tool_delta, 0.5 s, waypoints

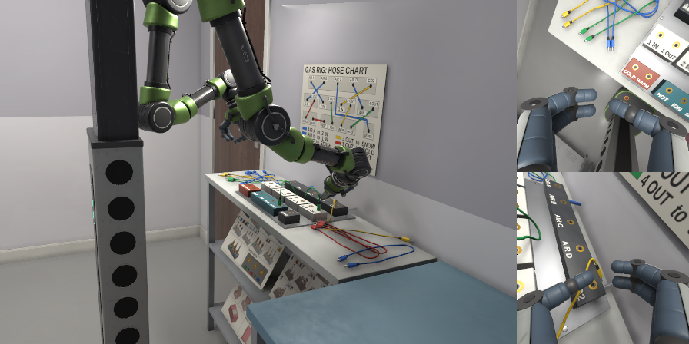R 296 397 1347, 25 48 84, 85 -52 4, 22, tips 0 -20 129, 12 19 131, -12 19 131. L -92 272 1562, -12 95 28, 77 27 -57, 16, tips 0 17 129, 12 -16 131, -12 -16 131. Base. Camera 1334, 1 24 97, 100 -3 0

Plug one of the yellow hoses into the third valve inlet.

R503498503515512434499t500500500i500499500m500499499 L500500500500500500501t500500500i500500500m500500500 B500500500
